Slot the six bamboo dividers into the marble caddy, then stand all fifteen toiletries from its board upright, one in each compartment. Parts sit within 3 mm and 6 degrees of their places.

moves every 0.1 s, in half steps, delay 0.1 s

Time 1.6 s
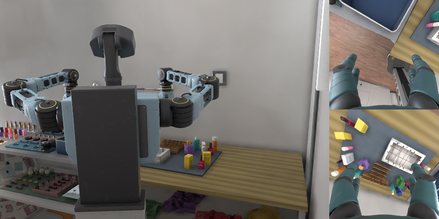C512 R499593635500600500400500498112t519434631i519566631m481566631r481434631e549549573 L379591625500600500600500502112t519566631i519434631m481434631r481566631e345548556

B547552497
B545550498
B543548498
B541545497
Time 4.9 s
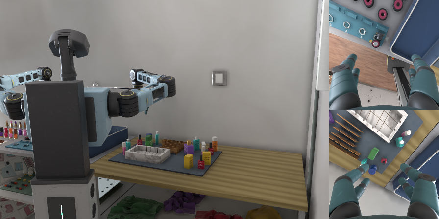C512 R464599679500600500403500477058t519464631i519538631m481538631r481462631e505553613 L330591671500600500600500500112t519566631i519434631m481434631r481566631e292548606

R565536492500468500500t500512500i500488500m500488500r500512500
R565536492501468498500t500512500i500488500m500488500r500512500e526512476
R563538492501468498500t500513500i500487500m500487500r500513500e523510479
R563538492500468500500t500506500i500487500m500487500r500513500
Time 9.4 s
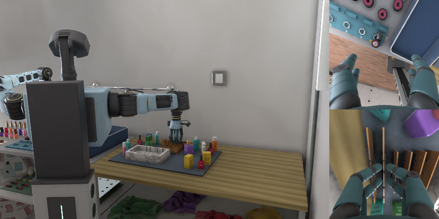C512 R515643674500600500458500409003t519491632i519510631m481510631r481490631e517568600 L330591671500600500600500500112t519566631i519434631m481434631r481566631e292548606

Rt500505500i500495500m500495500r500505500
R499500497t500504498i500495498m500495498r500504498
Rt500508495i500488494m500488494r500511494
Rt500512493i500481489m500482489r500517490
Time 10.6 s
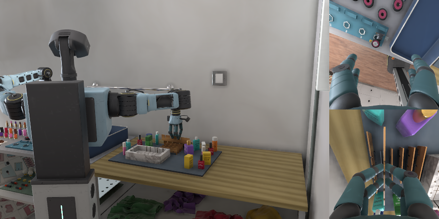C512 R514630672501600501446501416000t519494631i519507631m481507630r481493630e520565596 L330591671500600500600500500112t519566631i519434631m481434631r481566631e292548606

R451452449499598502500e522484465
R443472442499614502500e518490464
R440486439497622501500e515494465
R438492438499624502500e514500469
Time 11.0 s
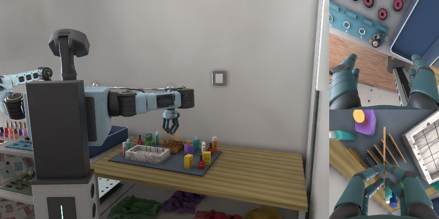C512 R504624663501600501406501466000t519494631i519507631m481507630r481493630e524563588 L330591671500600500600500500112t519566631i519434631m481434631r481566631e292548606

R438494438499626502500e511500470
R437496436499626502500e511502472
R437496436499626502500e509502476
R437496436499626502500e506502479
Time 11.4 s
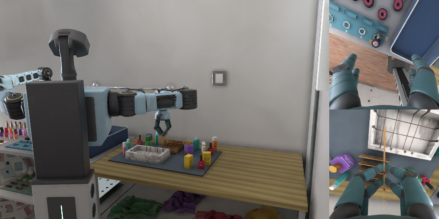C512 R493623652501600501409500542000t519494631i519507631m481507630r481493630e526563582 L330591671500600500600500500112t519566631i519434631m481434631r481566631e292548606

R438496436499626504500e504500482
R438496438499624504500e504500484
R438498436499624504500e502502488
R438498438499624502500e503502493
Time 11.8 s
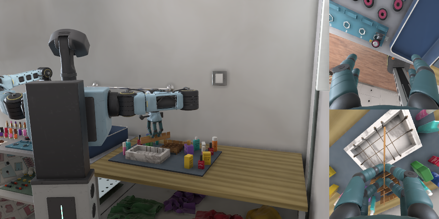C512 R482622641501600501464499593000t519494631i519507631m481507630r481493630e527563579 L330591671500600500600500500112t519566631i519434631m481434631r481566631e292548606

R442504440499618502500e501502496
R446510445499608502500
R459524457499582502500
R473536470499556502500
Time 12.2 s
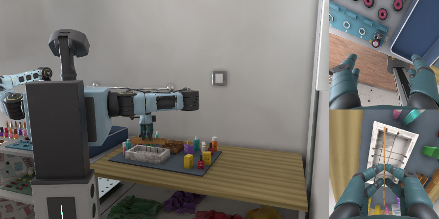C512 R474623633501600501525499597000t519494631i519507631m481507630r481493630e527563578 L330591671500600500600500500112t519566631i519434631m481434631r481566631e292548606

R487536484499528502500
R494528493499512502500
R499516497
R499508497
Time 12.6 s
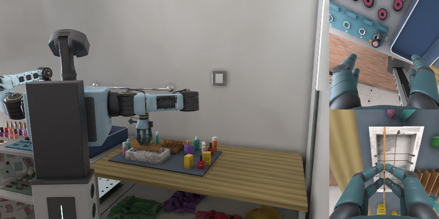C512 R471630630500600500542500591000t519494631i519507631m481507630r481493630e527565579 L330591671500600500600500500112t519566631i519434631m481434631r481566631e292548606

hold
hold
hold
R500508500502498501500
R500516500504496500500
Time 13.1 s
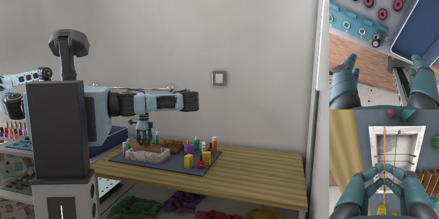C512 R471630630500600500542500591000t519494631i519507631m481507630r481493630e527565579 L330591671500600500600500500112t519566631i519434631m481434631r481566631e292548606

R501522498
R501524498
R501530498
R501536498
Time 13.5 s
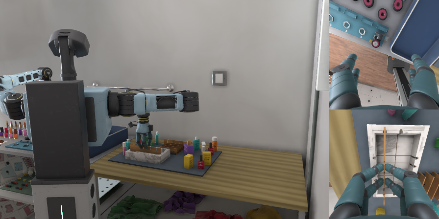C512 R471634630500600502540498591000t519494630i519507631m481507630r481493630e527565579 L330591671500600500600500500112t519566631i519434631m481434631r481566631e292548606

R499532497
R499522497
hold
R501504498
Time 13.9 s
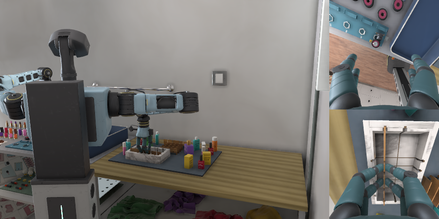C512 R471640630500600502540498591000t519494630i519507631m481507630r481493630e527567580 L330591671500600500600500500112t519566631i519434631m481434631r481566631e292548606

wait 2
Rt500506497i500490495m500491496r500509496
R501498498t500501500i500501500m500501500r500499500
Rt500498500i500502500m500502500r500498500
Rt500496500i500503500m500503500r500496500
hold
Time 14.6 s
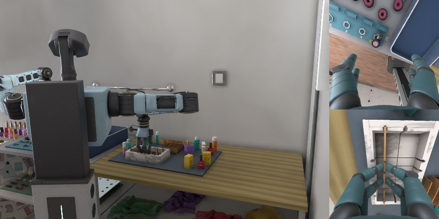C512 R471640630500600502540498591001t519493631i519510631m481509631r481492631e527567580 L330591671500600500600500500112t519566631i519434631m481434631r481566631e292548606

R499496497r500498500
R499484497t500498500m500501500
R500470500i500501500m500501500r500499500
R509452510m500501500
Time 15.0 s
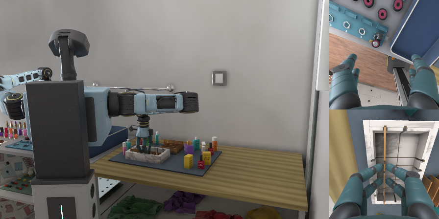C512 R471638630500600502540498591006t519489631i519511631m481511631r481489631e527566579 L330591671500600500600500500112t519566631i519434631m481434631r481566631e292548606

R521444523t500498500i500502500m500502500r500498500
R546450547500502500500
R569468571
R590484591498502499500e495492526
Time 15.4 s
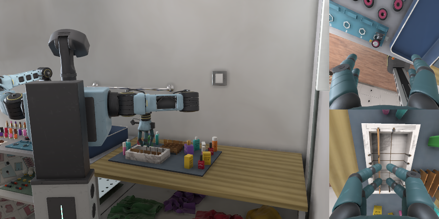C512 R476629636500600502541498591010t519487631i519513631m481512631r481487631e527565578 L330591671500600500600500500112t519566631i519434631m481434631r481566631e292548606

R598492603e492494540
R602496609e485494550
R604498610e478498558
R607498608501500498500e474498565
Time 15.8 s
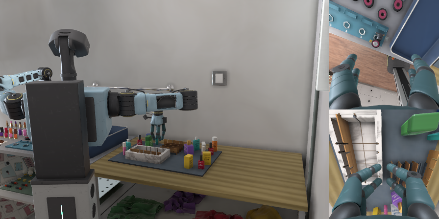C512 R494628655499600500541500591010t519487631i519513631m481513631r481487631e525564586 L330591671500600500600500500112t519566631i519434631m481434631r481566631e292548606

R605500608e465498577
R596506598
R581514586501502496500
R557530560
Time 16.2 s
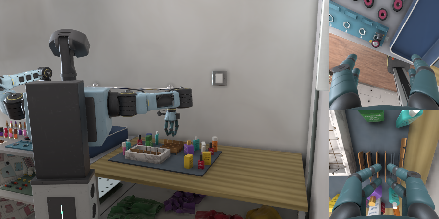C512 R512629674499600499541501591011t519487631i519513631m481513631r481487631e518564600 L330591671500600500600500500112t519566631i519434631m481434631r481566631e292548606

R535544537
R518542515
R507532505
R501518498
